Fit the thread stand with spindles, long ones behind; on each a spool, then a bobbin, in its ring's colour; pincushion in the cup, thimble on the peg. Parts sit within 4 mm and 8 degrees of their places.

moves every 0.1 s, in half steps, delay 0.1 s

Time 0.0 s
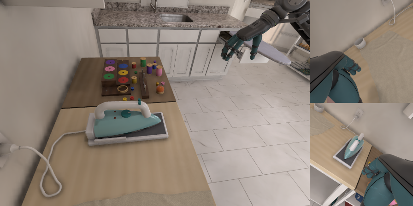C543 R590567397500600500401500483096t515488623i521606624m504606625r487607622e679561359 L561585235500600500599500517096t515512623i521394624m504394625r487393622e589532148

hold
Rm500498500
Ri498500500m500481499r500489501
Ri496500500m500456485r500458494
Ri495500500m502445462r502437467
Rm502459456r503450448
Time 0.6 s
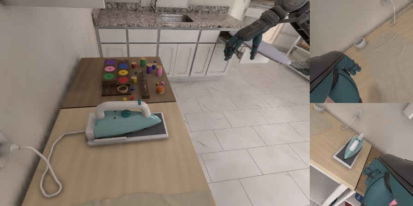C543 R590567397500600500401500483080t515488623i517606624m504561609r488562613e679561359 L561585235500600500599500517096t515512623i521394624m504394625r487393622e589532148

Ri498500500m502483469r502478458
Rr501496479
Rm500499494r500499493
Rt500501500i500499500m500500496r500500495
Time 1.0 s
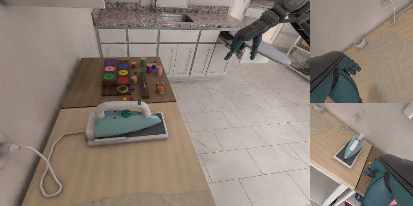C543 R590567397500600500401500483072t515488623i515605624m506544577r490539570e679561359 L561585235500600500599500517096t515512623i521394624m504394625r487393622e589532148

R495502490t500512501i500489501 L501498491
R483504474t500514501i500488501r500501498 L503494476
R469508451499502502500t500515501i500485501 L503488455
R456512429t500513500i500486500 L506482436
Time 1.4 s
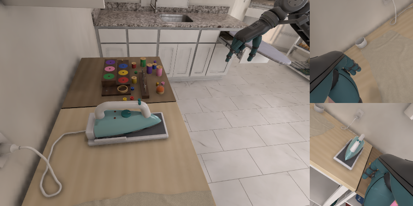C543 R587568392499600500401499484051t515502624i516592625m506544575r490540566e678562358 L562584231500600500599500517096t515512623i521394624m504394625r487393622e591531143

R449516418501502503500t500513500i500487500 L507480422e548474428
R447516414501502503500t500513500i500488500 L506478420
R447514414498502503500t500511500i500489500 L506478420
R447514414498502503500t500509500i500495500 L509478424
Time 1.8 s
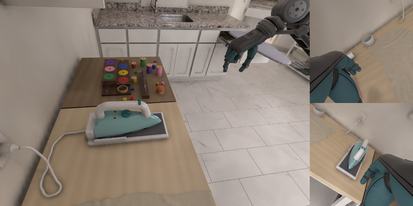C543 R576571374498600500401498485027t515517624i516575625m506544575r490540566e676565357 L563579215500600500599500516096t515512623i521394624m504394625r487393622e602526128

R501502498500500500500t500502500i500496500 L501500498500500500500
R524496531t500502500i499498500
Ri500496500m500500499r500500499
Rt500504499i500495499m500500497r500500497 L498496499
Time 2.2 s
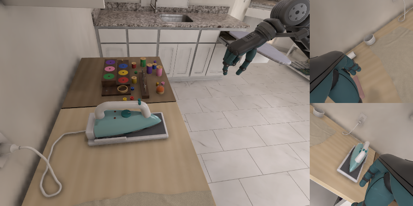C543 R576571374498600500401498485022t515521624i515572625m506544574r490540566e676565357 L563580215500600500599500517096t515512623i521394624m504394625r487393622e602526129

Rt500504499i500495499m500500497
Rt500504499m500500497r500500497 L499500497
Rt500502500m500500497r500501498 L498500503
Rr500501498 L498500511
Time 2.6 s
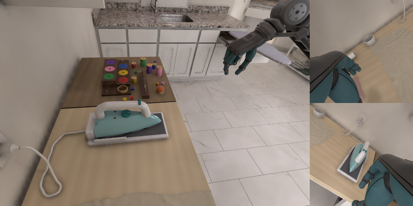C543 R576571374498600500401498485015t515525624i515567625m506544570r490541562e676565357 L563579215500600500599500517096t515512623i521394624m504394625r487393622e602526129

Rt500501500m500500498 L497500517
Rt500501500r500500499 L498502515
hold
Rt500501500
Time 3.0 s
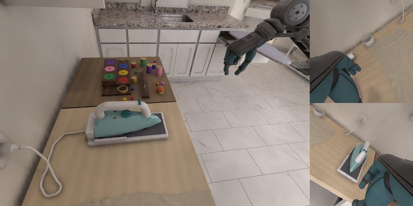C543 R576571374498600500401498485014t515526624i515567624m506544568r490541561e676565357 L562579218500600500599500516096t515512623i521394624m504394625r487393622e600527131

hold
Rt500496501i500504501m500500503r500499502
R493502489r500499505
R483504471
R466508447499502502500m500500502
